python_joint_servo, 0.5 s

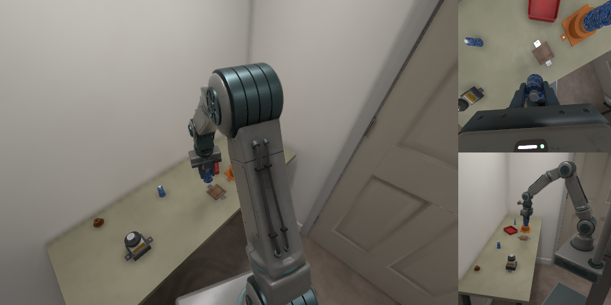R joints -5 26 1 110 -1 44 6, 530 42 198, 0 -1 -100, 0 -100 1, 34. Torso joints 530. Base. Camera 3 124 788, 71 -23 -67, -31 -95 0
arm.servo_j([-0.084, 0.451, 0.011, 1.916, -0.018, 0.771, 0.109])
arm.gripper.move(0.034)
torso.move(0.530)
base.move(0.000, 0.000, 0.000)

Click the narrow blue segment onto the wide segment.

arm.servo_j([0.092, 0.560, -0.009, 1.606, -0.005, 0.968, -0.095])
arm.gripper.move(0.024)
